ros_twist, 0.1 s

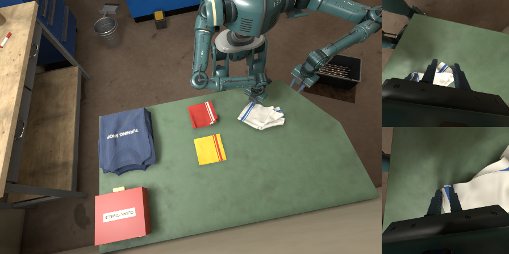R 359 -29 817, 0 0 -100, 76 66 1, 18. L 386 169 945, 0 0 -100, 87 49 1, 37. Base. Camera 875 -401 1843, -39 -1 -92, 17 98 -8

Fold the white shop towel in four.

right_twist: {linear: {x: 0.008, y: 0.003, z: -0.001}, angular: {x: 0.00, y: 0.00, z: 0.00}}
right_gripper: {position: 0.012}
left_twist: {linear: {x: 0.000, y: 0.000, z: 0.000}, angular: {x: 0.00, y: 0.00, z: 0.00}}
left_gripper: {position: 0.037}
cmd_vel: {linear: {x: 0.000, y: 0.000}, angular: {z: 0.00}}
